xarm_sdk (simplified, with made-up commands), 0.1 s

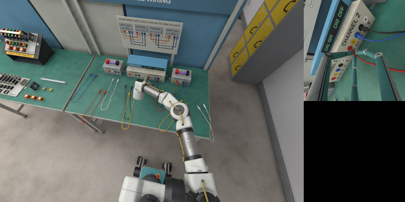R 829 192 49, 84 -3 -54, -54 2 -84, 7, tips 0 -9 199, 9 5 199, -9 5 199. Base. Camera 128 12 985, 47 10 -88, 20 -98 0
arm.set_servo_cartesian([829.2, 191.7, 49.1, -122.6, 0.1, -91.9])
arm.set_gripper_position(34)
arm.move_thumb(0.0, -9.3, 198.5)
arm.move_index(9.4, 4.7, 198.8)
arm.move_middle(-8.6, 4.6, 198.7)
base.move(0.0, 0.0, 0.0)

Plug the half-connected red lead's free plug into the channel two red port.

arm.set_servo_cartesian([837.8, 191.0, 50.8, -122.9, 0.1, -90.6])
arm.set_gripper_position(11)
arm.move_thumb(0.0, 5.7, 192.4)
arm.move_index(-10.8, -6.4, 189.7)
arm.move_middle(11.0, -6.5, 189.6)
